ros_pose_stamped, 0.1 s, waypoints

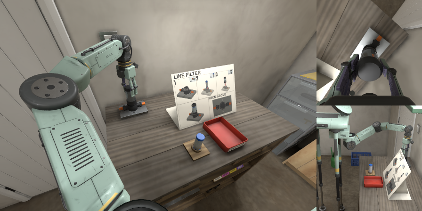R 826 -81 154, 0 0 -100, 81 58 0, 55. Base. Head -21 39. Camera 237 -31 509, 72 -28 -63, -36 -93 0
pose: {position: {x: 0.8264, y: -0.0806, z: 0.1538}, orientation: {x: -0.457, y: -0.890, z: -0.001, w: 0.002}}
gripper: {position: 0.0548}
base: {forward: 0.0000, left: 0.0000, turn_left: 0.000}
head: {pan: -0.367, tilt: 0.681}

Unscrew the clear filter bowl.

pose: {position: {x: 0.8256, y: -0.0821, z: 0.1560}, orientation: {x: -0.477, y: -0.879, z: -0.001, w: 0.002}}
gripper: {position: 0.0670}
base: {forward: 0.0002, left: 0.0002, turn_left: 0.000}
head: {pan: -0.365, tilt: 0.681}
